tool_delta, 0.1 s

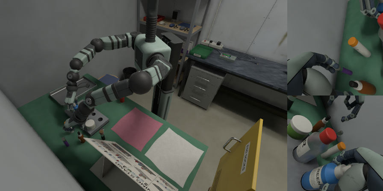R -413 692 602, -2 100 0, -16 0 -99, 34, tips 12 15 104, 20 63 105, 4 61 105, -9 36 47. L -338 667 426, 0 100 -1, 99 0 12, 52, tips 13 -8 104, 20 -72 105, 5 -72 105, -8 -34 55. Base. Camera 801, 3 68 73, 100 -4 0

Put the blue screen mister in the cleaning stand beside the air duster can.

R499502505500500500485t502527492i498486497m500487496r500500500 L500500500500500500499t500500500i500500500m500500500r500500499 B500500500
